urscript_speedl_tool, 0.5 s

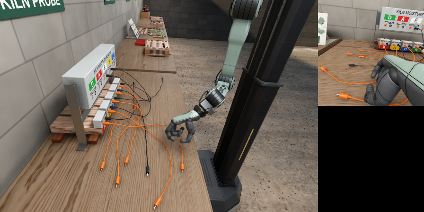R 121 557 580, -13 88 -47, -96 0 26, 10, tips 22 36 129, 24 77 130, 8 52 89, -13 49 80. Base. Camera 622, 3 53 85, 100 -6 0

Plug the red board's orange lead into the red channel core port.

speedl(in_tool([0.042, -0.069, 0.060, 0.11, -0.01, -0.20]), a=5)
rq_move(233)
set_thumb([0.000, 0.000, 0.000])
set_index([0.000, 0.000, 0.000])
set_middle([0.000, 0.000, 0.000])
set_ring([0.000, 0.000, 0.000])
set_base([0.000, 0.000, 0.000])
